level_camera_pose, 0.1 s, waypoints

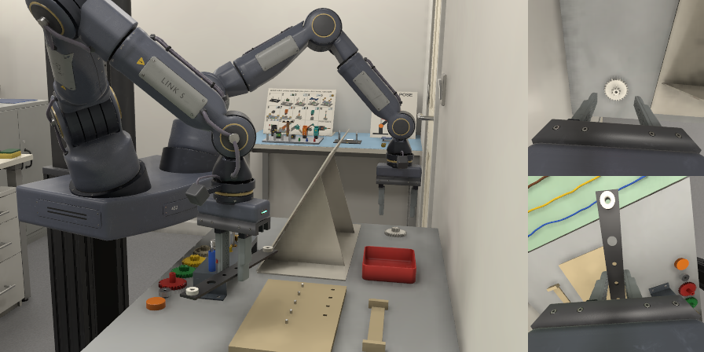R -47 355 941, 0 100 0, -86 0 50, 27. L 347 413 1531, 0 100 0, -97 0 23, 67. Base. Camera 1257, 0 21 98, 100 -1 0
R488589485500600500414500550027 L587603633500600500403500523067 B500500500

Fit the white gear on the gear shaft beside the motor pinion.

R488589485500600500413500549000 L587608633500600500403501523067 B501500499
